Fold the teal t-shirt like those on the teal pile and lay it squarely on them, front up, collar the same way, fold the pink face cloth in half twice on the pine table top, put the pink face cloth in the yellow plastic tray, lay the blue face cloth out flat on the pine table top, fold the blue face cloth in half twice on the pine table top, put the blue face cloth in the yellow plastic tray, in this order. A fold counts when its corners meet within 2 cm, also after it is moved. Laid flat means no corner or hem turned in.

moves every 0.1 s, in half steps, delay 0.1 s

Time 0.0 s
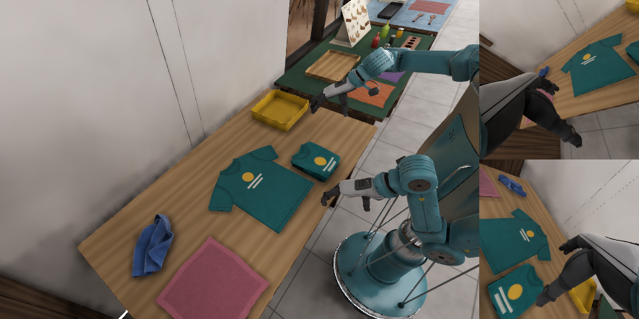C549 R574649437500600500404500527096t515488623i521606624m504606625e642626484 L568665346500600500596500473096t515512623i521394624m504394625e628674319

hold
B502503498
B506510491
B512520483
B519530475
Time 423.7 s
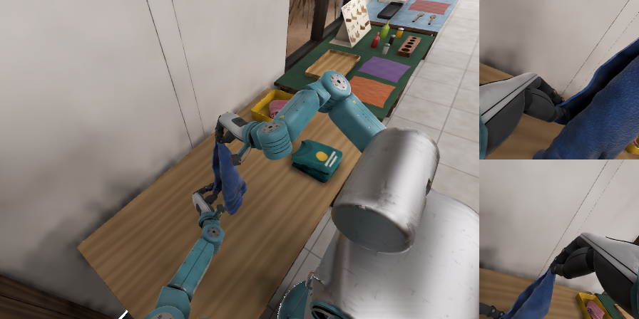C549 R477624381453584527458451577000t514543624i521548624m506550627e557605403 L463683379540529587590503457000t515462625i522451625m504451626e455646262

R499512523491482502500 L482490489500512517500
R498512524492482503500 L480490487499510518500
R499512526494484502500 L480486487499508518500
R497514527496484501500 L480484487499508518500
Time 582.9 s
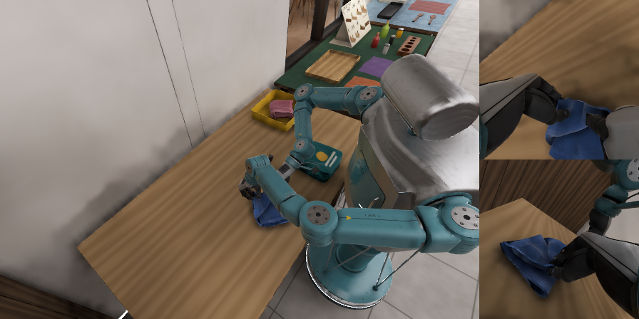C549 R523718393477593473419466452000t516536625i524551626m503550626e565668489 L501715388538592487587460470005t516465624i521446626m504445625e541651325

Lt499495500i500506499m500506500
Lt500494499m500506499
Lm500503498
Lt501487496i499508497m501505497
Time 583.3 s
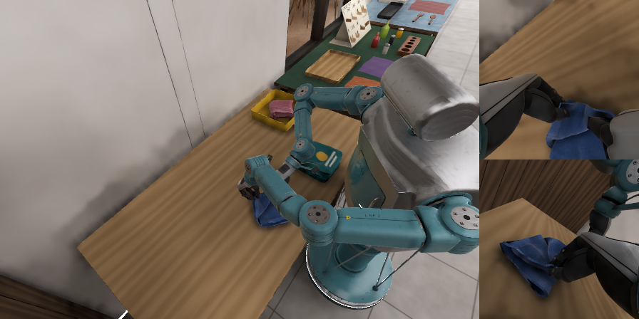C549 R523718393477593473419466452000t516536625i524551626m503550626e565668489 L500715389538592488587461470002t515465626i522450626m504448627e542652325

Lt501482494i498511496m501507496
Lt501481494
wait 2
L502494496502502504500
L506488490504506506500
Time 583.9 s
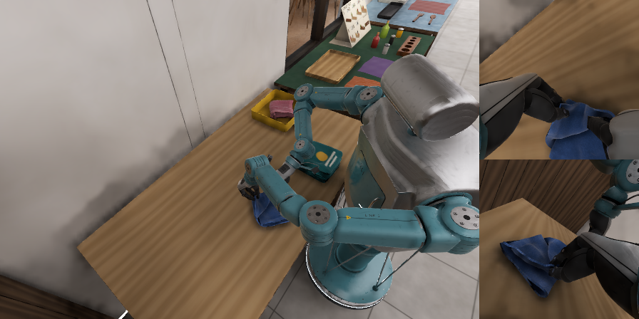C549 R522718393477593473419466452000t516536625i524551626m503550626e565668489 L501715389537592488587461469000t515464625i520450626m504448626e542652325

L509486488504506508500
L509486488504506508500
L511486487506506508500
L511486485506506506500
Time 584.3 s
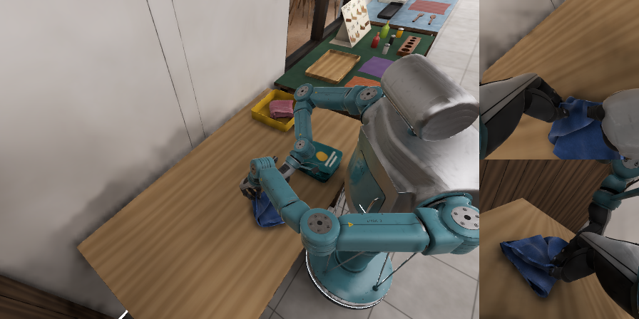C549 R522718393477593473419466452000t516536625i524551626m503550626e565668489 L502712386531595489588467464000t515464625i520450626m504448626e541650318

L513488485508506506500
L513488485508506508500
L513488483508508508500
L515488483508508508500
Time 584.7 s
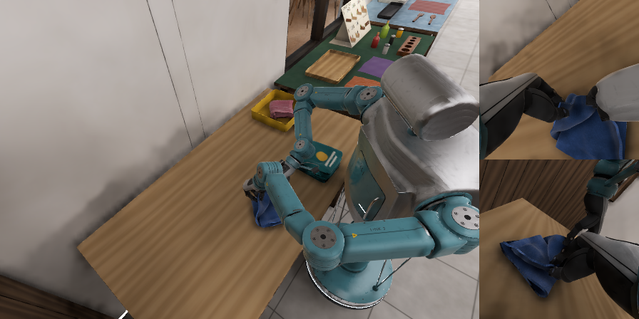C549 R522718393477593473419466452000t516536625i524551626m503550626e565668489 L505710383524597493588475459000t515464625i520450626m504448626e541649309

L517490483510506508500
L519494483509506510500
L523498483509508510500e508498456
L525500483509506510500
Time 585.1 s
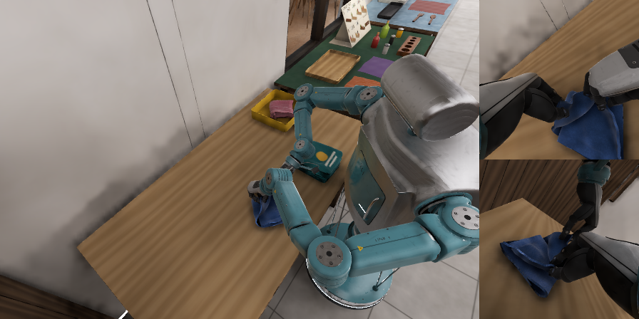C549 R522718393477593473419466452000t516536625i524551626m503550626e565668489 L508708380517599499587485453000t515464625i520450626m504448626e542649300

L525500483509506510500
L527502483509506510500
L529504481511506511500
L529506483511506511500
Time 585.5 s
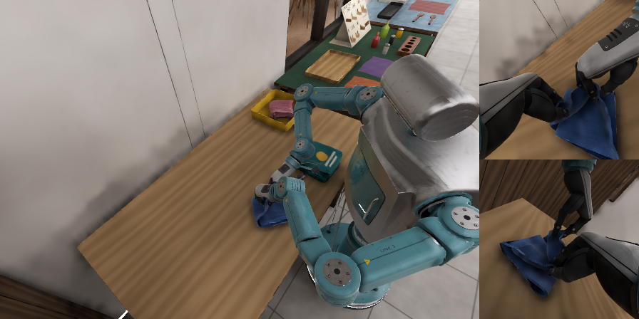C549 R522718393477593473419466452000t516536625i524551626m503550626e565668489 L513708376508600505585496448000t515464625i520450626m504448627e545650290

L527506483509504510500
L525504485509504510500
L523506487507502510500
L523508489507502510500
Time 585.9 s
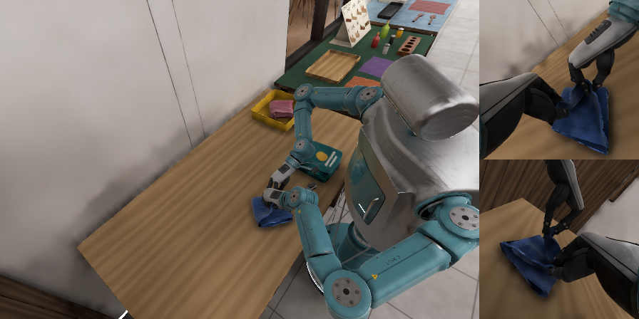C549 R522718393477593473419466452000t516536625i524551626m503550626e565668489 L519709373500599513583507445000t515464625i520450626m504448627e549654282

L522510491507502510500
L520510491507502510500
L520512493508502508500e517516481
L520514495506502508500
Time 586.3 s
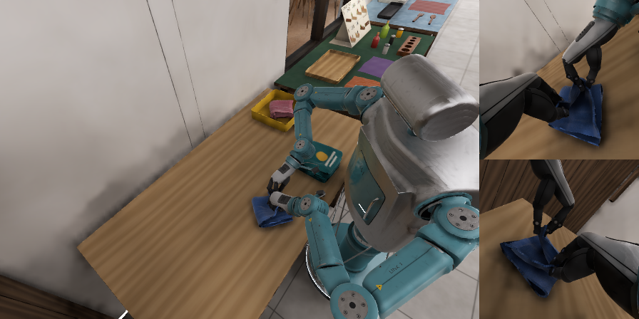C549 R523718393477593473419466452000t516536625i524551626m503550626e565668489 L523711371493598518582516445000t515464625i520449626m504448627e553659277

L520516495506502508500
L518516495506502508500
L510510497
L504504498
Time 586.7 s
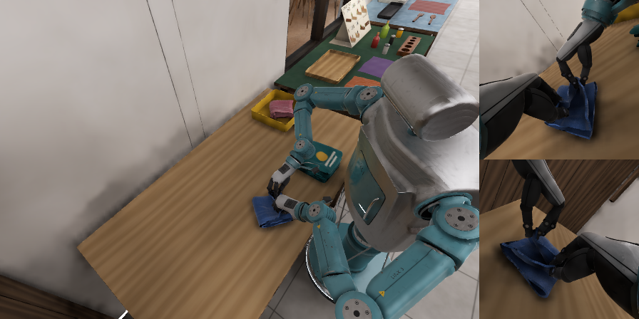C549 R523718392477593473419466452000t516536625i523551626m503550626e565668489 L526714371487597522580523445000t515463625i520449626m504448627e557664274

hold
hold
L504504498502500502500
L508506496504500506500
L512508495504502506500
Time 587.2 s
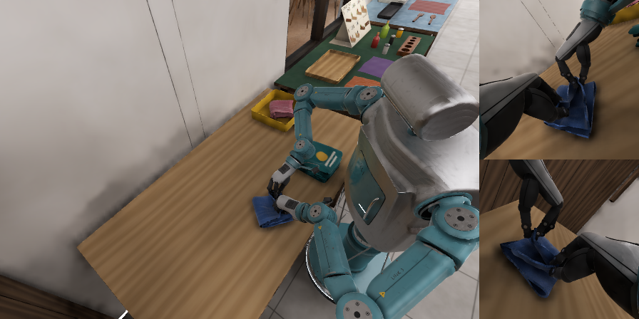C549 R523718392477593472419466452000t516536625i523551626m503550626e565668489 L527715371486596523580525445000t515463625i520449626m504448627e557665273

L512508495504502506500
L510508497506502506500
L508508496
L510508495504500504500
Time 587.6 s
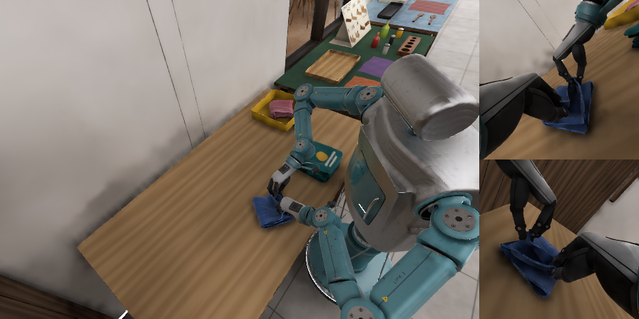C549 R523718392477593472419466452000t515536625i523550626m503549625e565668489 L529716370481595527578531445000t515463625i520448626m504448627e561669271

L510508495504500506500
L510508495504502504500
L510506495504502504500
L508506494504502504500
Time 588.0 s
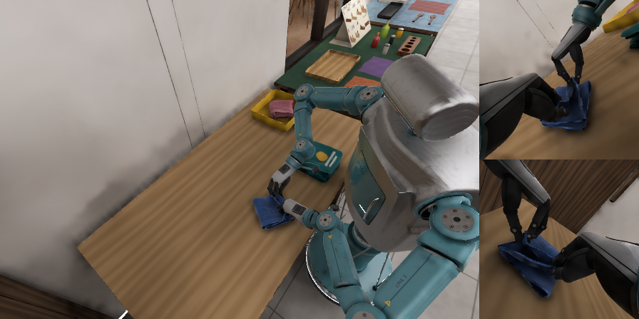C549 R523718392478593472419466452000t515536625i523550626m503549625e565668489 L531718370478593530576535446000t515463625i520448626m504448626e564672269

L508508496
L506506496500500502500
hold
hold
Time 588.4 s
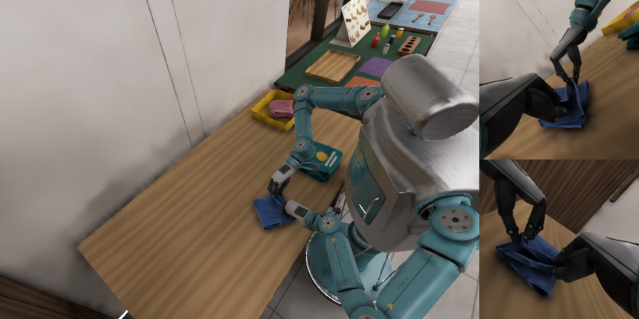C549 R523718392478593472419466452000t515536625i523550626m504549625e565668489 L532718370476592532575539446000t516463625i520447626m504448626e566674268

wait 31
R498500506502502500500i497488495m501495497
R504502506504502496500t501510496i498497498m501503499
R508502508506500494500t501496499i498511501m500514501e494486502
R508502506506500494500t500489500i499519501m500519501e492486502
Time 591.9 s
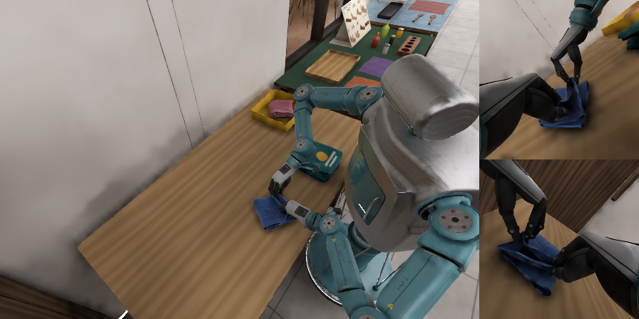C549 R524719392480594474419469451000t515537624i523551626m504552625e565668489 L532719369475591532575539446000t515463625i520447626m504448626e567674268

R508502506504502494500t501486500i498517500m500516500
R512502505504500492500t500490500i499511499m500512499
R514500505504500492500t500496500i499504499m500507499
R514500507504500492500
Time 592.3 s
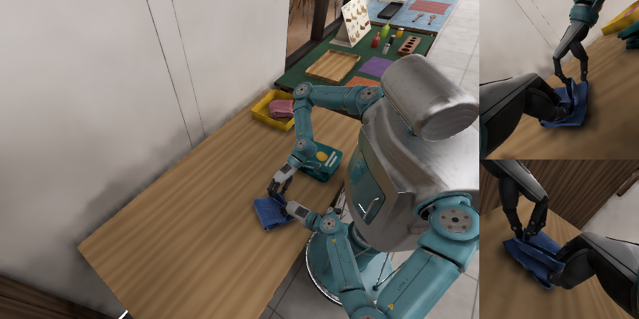C549 R526719394484596477417474450030t515525624i521569626m504571625e563666489 L532719369476592532575539446000t515463625i520448626m504448627e567674268

R516502507504500492500m500499500
R516502507504498492500i500499500m500497500
R516500507506498492500m500496500
R514500509506500492500
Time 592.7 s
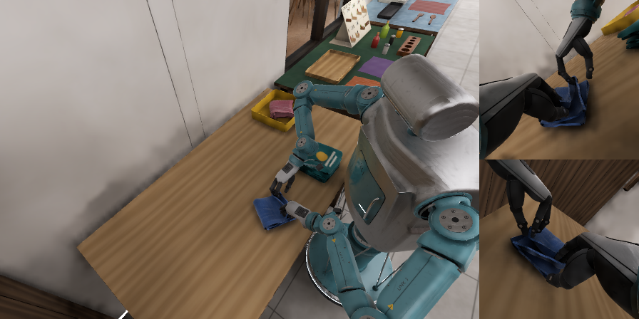C549 R530720395490597480416481449031t515524624i521569625m504571625e563664490 L532719369476592532575538446000t515463625i520448626m504448627e567674268

R514500507504500492500
R514500507504498492500
R514500505504498492500
R514500505504498492500
